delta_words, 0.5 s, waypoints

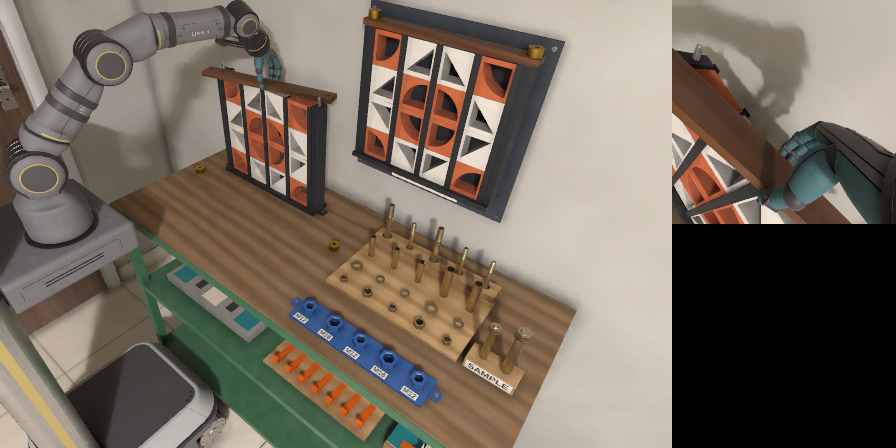R -166 462 1178, 1 100 3, 44 -3 90, 39, tips 13 9 104, 18 60 105, 3 61 105. Base. Camera 1599, 3 63 78, 100 -4 0

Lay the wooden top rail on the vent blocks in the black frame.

R up 19 cw 1 close 15t501522496i500485496m500492498 B500500500
